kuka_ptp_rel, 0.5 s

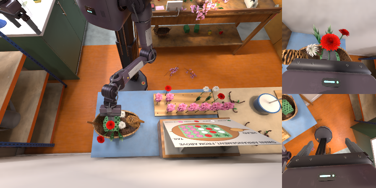R joints -17 146 48 112 -79 54 151, 400 -192 537, 0 -1 -100, 0 -100 1, 110. L joints 10 17 -14 99 14 -66 30, 621 278 207, 66 22 -72, 41 -91 10, 2. Torso joints 921. Base. Camera 659 493 960, -34 -16 -92, -39 92 -2

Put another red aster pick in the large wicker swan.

R: PTP_REL {A1 0.05, A2 -0.05, A3 0.02, A4 0.07, A5 -0.02, A6 0.01, A7 0.03}
L: PTP_REL {A1 -0.76, A2 -0.05, A3 -1.00, A4 -1.53, A5 0.81, A6 2.26, A7 0.42}
L: GRIP(0.0)
